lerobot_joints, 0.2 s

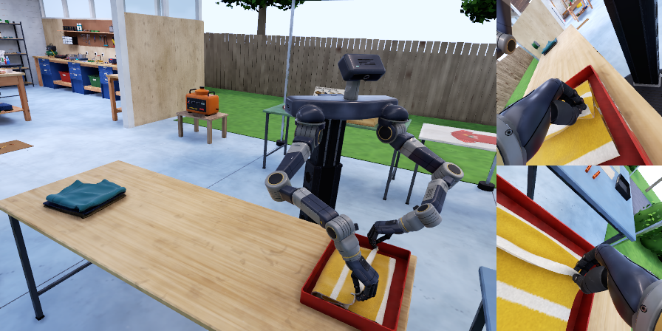R joints 42 62 -78 59 76 -57 -32, 608 -227 876, -7 -6 -100, 74 67 -9, 0, tips 17 42 122, 21 58 125, 4 56 124, -13 51 121, -28 53 109. L joints 23 64 -95 69 115 -76 -95, 385 -1 876, -12 -12 -99, 68 71 -17, 0, tips 14 -53 119, 22 -51 124, 2 -55 124, -13 -50 122, -27 -52 109. Torso joints 636. Base. Camera 1284 -818 1627, -89 26 -37, 26 96 4
{"right_j1.pos": 41.9, "right_j2.pos": 61.9, "right_j3.pos": -78.3, "right_j4.pos": 59.3, "right_j5.pos": 76.3, "right_j6.pos": -57.1, "right_j7.pos": -31.8, "right_grip.pos": 0, "right_thumb_x.pos": 16.5, "right_thumb_y.pos": 42.1, "right_thumb_z.pos": 122.3, "right_index_x.pos": 21.0, "right_index_y.pos": 57.6, "right_index_z.pos": 125.0, "right_middle_x.pos": 3.5, "right_middle_y.pos": 55.8, "right_middle_z.pos": 124.5, "right_ring_x.pos": -12.7, "right_ring_y.pos": 50.9, "right_ring_z.pos": 121.4, "right_little_x.pos": -27.8, "right_little_y.pos": 53.4, "right_little_z.pos": 109.4, "left_j1.pos": 22.6, "left_j2.pos": 63.9, "left_j3.pos": -95.2, "left_j4.pos": 69.0, "left_j5.pos": 114.9, "left_j6.pos": -75.9, "left_j7.pos": -95.4, "left_grip.pos": 0, "left_thumb_x.pos": 13.8, "left_thumb_y.pos": -52.8, "left_thumb_z.pos": 118.9, "left_index_x.pos": 22.2, "left_index_y.pos": -51.1, "left_index_z.pos": 124.0, "left_middle_x.pos": 2.4, "left_middle_y.pos": -54.8, "left_middle_z.pos": 124.2, "left_ring_x.pos": -12.9, "left_ring_y.pos": -49.8, "left_ring_z.pos": 122.1, "left_little_x.pos": -27.5, "left_little_y.pos": -51.7, "left_little_z.pos": 109.4, "t1.pos": 635.8, "forward.pos": 0.0, "left.pos": 0.0, "turn_left.pos": 0.0}

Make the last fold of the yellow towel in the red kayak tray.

{"right_j1.pos": 38.1, "right_j2.pos": 61.2, "right_j3.pos": -77.9, "right_j4.pos": 54.9, "right_j5.pos": 75.8, "right_j6.pos": -55.1, "right_j7.pos": -32.7, "right_grip.pos": 0, "right_thumb_x.pos": 21.0, "right_thumb_y.pos": 79.0, "right_thumb_z.pos": 99.2, "right_index_x.pos": 19.7, "right_index_y.pos": 34.0, "right_index_z.pos": 113.6, "right_middle_x.pos": 4.6, "right_middle_y.pos": 44.4, "right_middle_z.pos": 119.0, "right_ring_x.pos": -12.7, "right_ring_y.pos": 51.7, "right_ring_z.pos": 121.4, "right_little_x.pos": -27.8, "right_little_y.pos": 53.4, "right_little_z.pos": 109.4, "left_j1.pos": 22.1, "left_j2.pos": 62.6, "left_j3.pos": -95.0, "left_j4.pos": 64.8, "left_j5.pos": 114.5, "left_j6.pos": -77.1, "left_j7.pos": -99.0, "left_grip.pos": 0, "left_thumb_x.pos": 20.3, "left_thumb_y.pos": -79.1, "left_thumb_z.pos": 100.9, "left_index_x.pos": 19.2, "left_index_y.pos": -32.0, "left_index_z.pos": 114.0, "left_middle_x.pos": 4.5, "left_middle_y.pos": -43.2, "left_middle_z.pos": 118.9, "left_ring_x.pos": -12.9, "left_ring_y.pos": -50.3, "left_ring_z.pos": 121.9, "left_little_x.pos": -27.6, "left_little_y.pos": -51.6, "left_little_z.pos": 109.4, "t1.pos": 635.8, "forward.pos": -0.2, "left.pos": -0.1, "turn_left.pos": 0.0}
